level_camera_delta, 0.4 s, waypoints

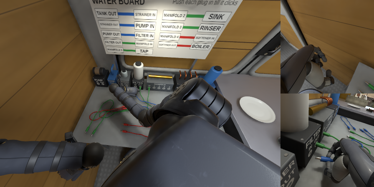R -44 666 497, 18 89 41, 98 -16 -9, 1, tips 12 34 106, 18 57 108, 6 45 63, -10 43 56, -22 42 51. L -311 540 10, -38 87 33, 65 0 76, 14, tips 18 -26 106, 17 -67 107, 6 -44 75, -10 -40 66, -21 -39 60. Base. Head -49 54. Camera 702, 0 81 58, 100 0 0

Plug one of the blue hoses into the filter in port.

R501498515499519499499t503511494i503486491m500500500r500500500l501500500 L500500500t500500500i500500500m500500500r500500500l500500500 B500500500
